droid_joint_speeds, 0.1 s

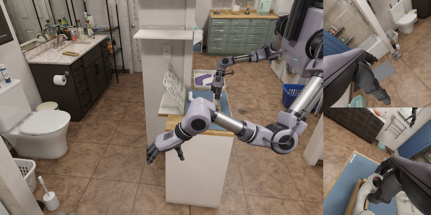R joints -18 48 104 81 -68 -75, 312 -391 154, 0 -1 -100, 24 97 -1, 61, tips 15 8 124, 24 85 125, 5 85 125, -11 40 66, -27 38 59. L joints 25 25 92 25 -79 1, 593 424 331, 0 0 -100, -100 0 0, 96, tips 15 12 123, 26 -105 124, 5 -106 125, -16 -106 122, -40 -102 103. Torso joints 780. Base. Camera 522 996 919, 12 -83 -54, -99 -14 -2

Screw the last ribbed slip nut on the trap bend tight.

[0.59, -0.43, -0.36, -0.34, -1.37, -1.23, 0.36, 0.000, 0.000, 0.000, 0.000, 0.000, 0.000, 0.000, 0.000, 0.000, 0.000, 0.000, 0.000, 0.000, 0.000, 0.000, -0.01, 0.00, 0.01, 0.00, 0.00, 0.01, 0.00, 0.000, 0.000, 0.000, 0.000, 0.000, 0.000, 0.000, 0.000, 0.000, 0.000, 0.000, 0.000, 0.000, 0.000, 0.000, 0.001, 0.000, 0.000, 0.00]
